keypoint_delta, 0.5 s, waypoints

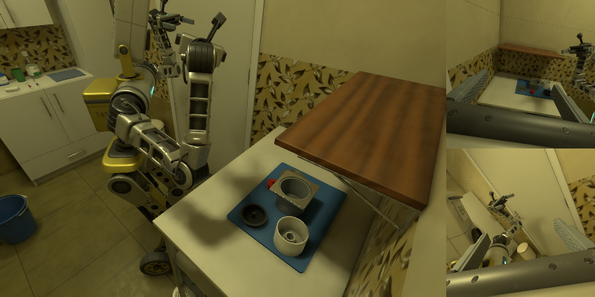R -64 153 719, -8 7 99, 94 34 5, 110. L -188 164 1180, 79 7 -61, -61 7 -79, 110. Base. Camera 1510, 0 60 80, 100 -1 0

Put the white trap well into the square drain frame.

R500500499499500501500500500 L500500500 B541503578
